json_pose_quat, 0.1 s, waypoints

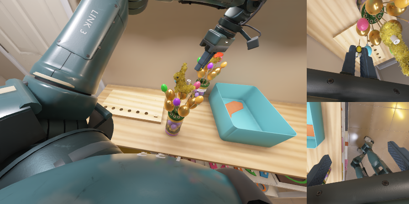R 409 -378 484, -1 0 -100, -70 -72 1, 110. L 511 133 403, -12 27 -95, -94 29 20, 10. Base. Head 37 46. Camera 94 48 599, 56 42 -72, 60 -80 0
{"right": {"position": [0.409, -0.378, 0.484], "rotation": [0.003, 0.926, -0.377, -0.003], "gripper": 0.110}, "left": {"position": [0.511, 0.133, 0.403], "rotation": [0.031, -0.578, 0.802, 0.147], "gripper": 0.010}, "base": [0.000, 0.000, 0.000], "head": [0.647, 0.801]}

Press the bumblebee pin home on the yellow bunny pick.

{"right": {"position": [0.410, -0.377, 0.484], "rotation": [0.000, 0.928, -0.374, -0.002]}, "left": {"position": [0.492, 0.100, 0.418], "rotation": [0.069, -0.684, 0.701, 0.190], "gripper": 0.009}, "head": [0.636, 0.801]}
